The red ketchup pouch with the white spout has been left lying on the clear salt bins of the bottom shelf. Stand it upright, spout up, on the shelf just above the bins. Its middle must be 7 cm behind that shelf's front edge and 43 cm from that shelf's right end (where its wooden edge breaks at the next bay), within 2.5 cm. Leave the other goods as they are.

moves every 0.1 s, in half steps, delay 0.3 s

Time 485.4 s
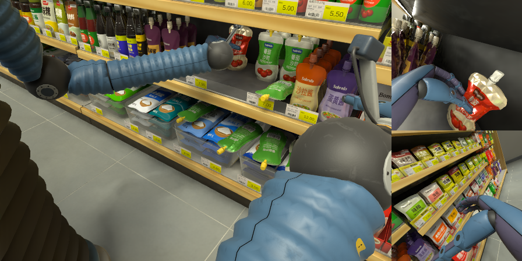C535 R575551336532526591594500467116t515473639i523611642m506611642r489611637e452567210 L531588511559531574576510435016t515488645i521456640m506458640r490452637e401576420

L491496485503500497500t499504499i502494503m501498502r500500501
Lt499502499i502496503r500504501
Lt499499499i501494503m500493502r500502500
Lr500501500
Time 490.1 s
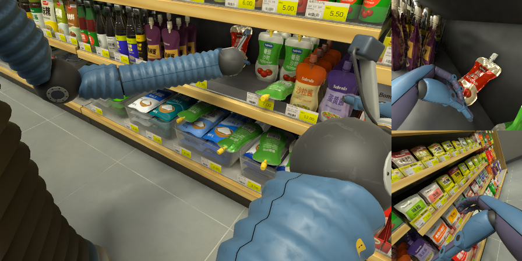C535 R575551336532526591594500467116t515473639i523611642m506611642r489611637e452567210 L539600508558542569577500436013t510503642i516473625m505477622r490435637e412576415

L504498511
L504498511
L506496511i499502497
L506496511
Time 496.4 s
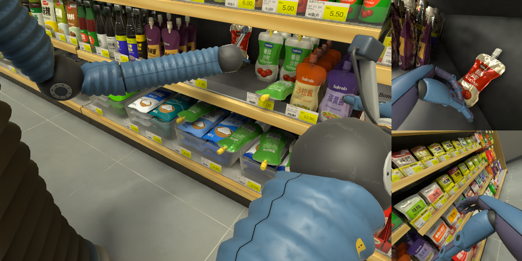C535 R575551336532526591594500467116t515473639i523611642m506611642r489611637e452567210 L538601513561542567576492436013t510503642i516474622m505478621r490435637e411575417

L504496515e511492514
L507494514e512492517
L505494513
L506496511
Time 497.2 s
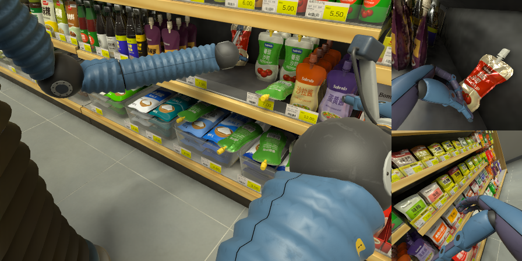C535 R575551336532526591594500467116t515473639i523611642m506611642r489611637e452567210 L539602518562542566576489436013t510503642i516474622m505478621r490436637e413574420

L504492511
L502494510
L503494508
L503494508
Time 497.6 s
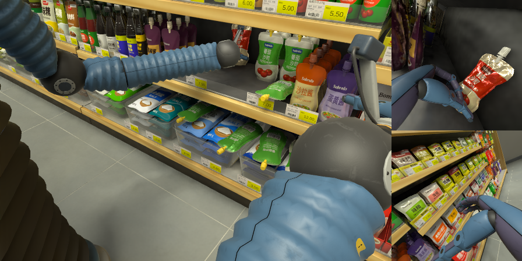C535 R575551336532526591594500467116t515473639i523611642m506611642r489611637e452567210 L540602521562542566576489436013t510503642i516474622m505478621r490436637e414573421

L503494508
L502496505
hold
L500494500
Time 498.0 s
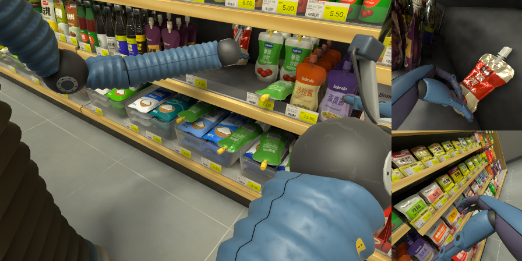C535 R575551336532526591594500467116t515473639i523611642m506611642r489611637e452567210 L541601523562542567576489436013t510503642i516474622m505478621r490436637e415572422

hold
hold
hold
hold
hold
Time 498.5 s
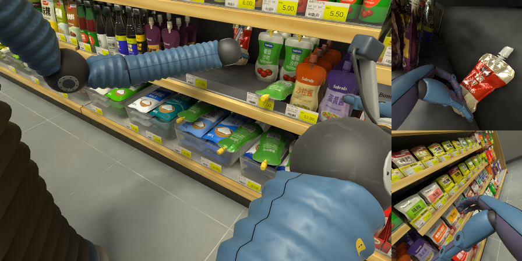C535 R575551336532526591594500467116t515473639i523611642m506611642r489611637e452567210 L541601523562542566576489436013t510503642i516474622m505478621r490436637e416572422

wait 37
L501496503
L504494506
L507494510
L507494510499500502500
hold
L500492500i500502497
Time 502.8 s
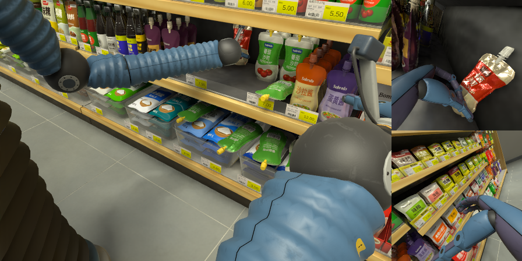C535 R575551336532526591594500467116t515473639i523611642m506611642r489611637e452567210 L541601524562542567576489436013t510503642i516474622m505478621r490435637e417571423

L493494492
L487492485
L484490477501500503500i500503497m500502497
L483488475500500504500
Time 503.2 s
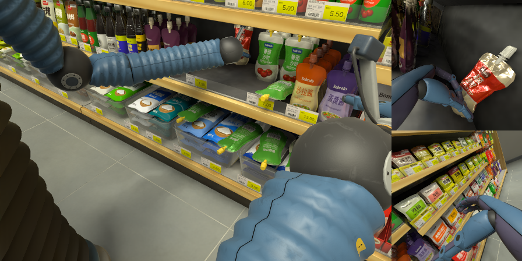C535 R575551336532526591594500467116t515473639i523611642m506611642r489611637e452567210 L542601525562543566576489436013t511503642i517474621m505478621r490435637e417571423

L480486471498498505500i500503497
L477484468496498509500
L477480463497498512500m500502497e485508489
L477480463497498512500e485506489
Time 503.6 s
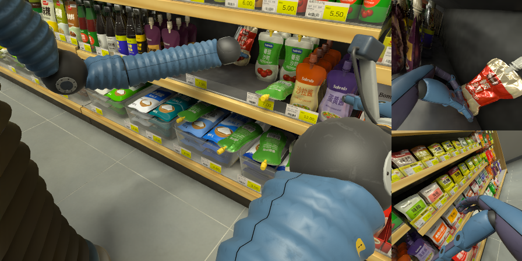C535 R575551336532526591594500467116t515473639i523611642m506611642r489611637e452567210 L538600520560544566576491436013t511504642i518474621m505478621r490435637e413574420

L480482467496498509500e491506487
L485484475497498507500e496506489
L491490485
hold
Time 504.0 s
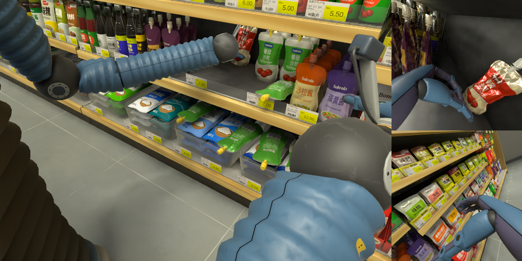C535 R575551336532526591594500467116t515473639i523611642m506611642r489611637e452567210 L534597513556551566578495437013t511504642i518474621m505478621r490435637e409575417

hold
hold
hold
L498496499t504488502i506457521m501463519r500492500
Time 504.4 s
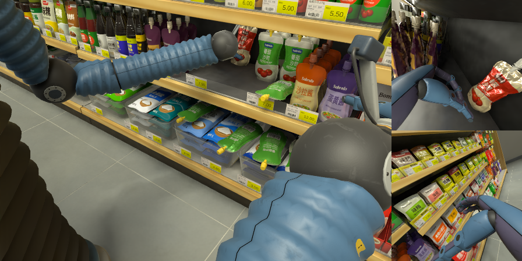C535 R575551336532526591594500467116t515473639i523611642m506611642r489611637e452567210 L532596510554553565578496438013t511504642i518474621m505478621r490435637e409576416

Lt504489502i505460519m501455520r500489500
Lt503496501i503463514m501454516r500489500
Lt501506499i500478503m500470504r500489500
Lt501510499i500481502m500483502r500489500
Lt501511498i501482501m500486501r500488500
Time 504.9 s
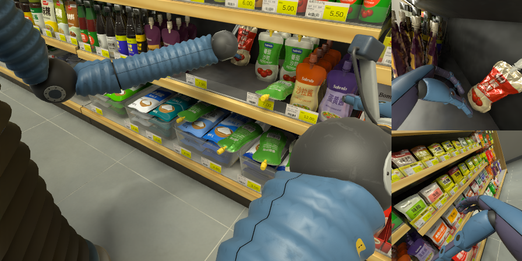C535 R575551336532526591594500467116t515473639i523611642m506611642r489611637e452567210 L532596510554553565578496438040t514494644i523437640m506440639r490426637e409576416

Lt500511499i501486500m500488500r500489500
Lt500509501i500488500m500487500r500489500
Lt500509500i500489500m500488500r500489500
Lt500510499i500489500m500489500r500489500
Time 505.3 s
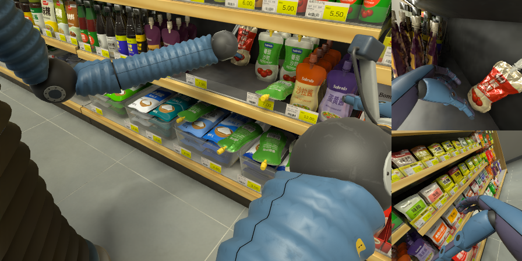C535 R575551336532526591594500467116t515473639i523611642m506611642r489611637e452567210 L532596510554553565578496438077t515505642i523413642m506414643r490411637e409576416

Lt500509498i500490500m500490500r500490500
Lt500511497i500490500m500490500r500490500
Lt500509497i500493500m500493500r500493500
hold
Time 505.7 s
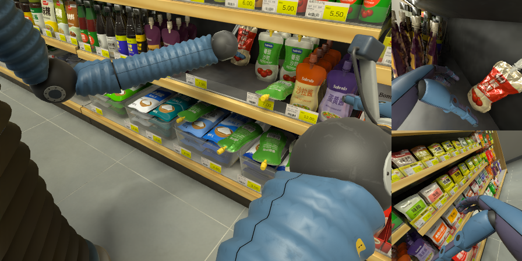C535 R575551336532526591594500467116t515473639i523611642m506611642r489611637e452567210 L532596510554553565578496438104t515517642i523398643m506398642r490397637e409576416

hold
L506494507498498504500t500499501i500501500m500501500r500502500
L515492516498498508500t500495502i500505500m500505500r500505500
L520490523498498508500t500496502
